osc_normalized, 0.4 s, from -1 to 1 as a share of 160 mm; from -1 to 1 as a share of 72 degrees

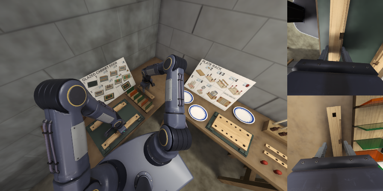R 558 -336 34, 0 0 -100, -26 96 0, 56. L 305 10 20, 1 -3 -100, 96 29 0, 40. Base. Camera 38 -36 768, 52 -27 -81, -46 -89 0

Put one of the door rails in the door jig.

[0.000, 0.000, 0.000, 0.000, 0.000, 0.000, -0.01, -0.014, -0.021, -0.037, 0.012, 0.009, 0.006, 0.43, 0.000, 0.000, 0.000]
